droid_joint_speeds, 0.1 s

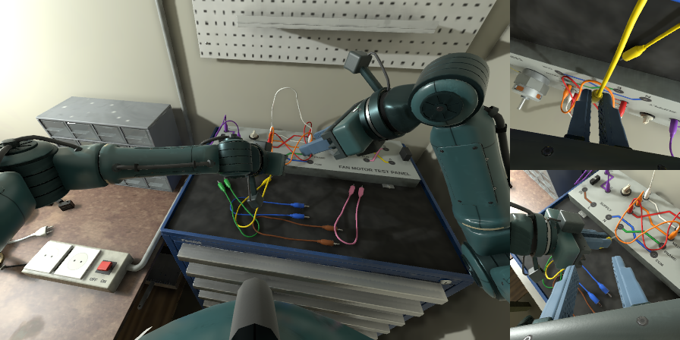R joints 46 31 -23 128 58 -99 8, 457 -114 1175, 52 47 -71, 73 -67 9, 40. L joints 78 22 -93 100 34 -53 -104, 548 -54 1042, 65 -43 -63, 42 89 -18, 10. Torso joints 493. Base. Head 0 43. Camera 112 0 1426, 73 0 -68, 0 -100 0

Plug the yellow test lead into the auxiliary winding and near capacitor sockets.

[0.03, -0.04, -0.05, -0.02, -0.05, -0.02, 0.06, 0.63, -0.03, 0.19, 0.55, 0.22, 0.28, -0.27, 0.82, 1.00, 0.000, 0.000, 0.000, 0.00, 0.00, 0.00]
